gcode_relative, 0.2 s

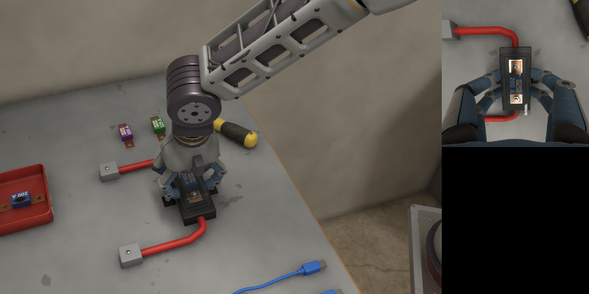R 833 4 43, 12 -19 -97, -84 -54 -1, 41, tips 18 -27 145, 18 29 145, -18 29 145, -18 -27 145. Base. Camera 643 572 715, 16 -69 -70, -97 -23 0

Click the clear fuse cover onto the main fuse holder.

G91 G1 X-0.4 Y1.1 Z9.5 A-0.1 B-0.4 C0.2 S26.0
